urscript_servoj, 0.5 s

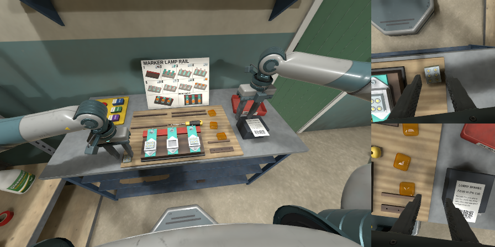R joints 97 61 -93 119 94 -91 58, 516 -332 150, 0 0 -100, -1 -100 0, 49. L joints 75 54 -82 136 -99 93 85, 424 239 57, -1 0 -100, -6 100 0, 49. Torso joints 637. Base. Camera 132 -9 579, 65 -7 -76, -11 -99 0
servoj([1.6915, 1.0642, -1.6151, 2.0720, 1.6480, -1.5963, 1.0148]) # right
rq_move(158) # right
servoj([1.3006, 0.9434, -1.4285, 2.3797, -1.7334, 1.6316, 1.4806]) # left
rq_move(158) # left
set_torso([0.637])
set_base([0.000, 0.000, 0.0000])

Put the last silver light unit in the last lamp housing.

servoj([1.6919, 1.0644, -1.6151, 2.0729, 1.6480, -1.5966, 1.0154]) # right
servoj([1.2808, 0.9414, -1.4391, 2.3743, -1.7635, 1.6222, 1.4774]) # left
set_base([0.000, 0.000, 0.0001])
